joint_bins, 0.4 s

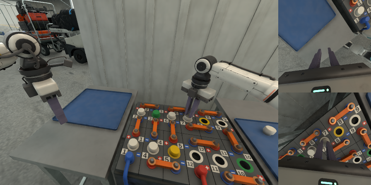R joints 84 47 -76 77 83 -98 93, 546 -322 58, 0 0 -100, -89 -45 0, 14. L joints 98 43 -81 89 -85 105 -4, 500 241 151, 0 0 -100, -77 -64 0, 30. Torso joints 313. Base. Camera 158 -12 463, 83 -11 -54, -13 -99 0

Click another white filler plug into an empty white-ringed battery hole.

123 127 127 127 126 133 127 28 128 127 128 127 128 128 128 59 128 128 128 128
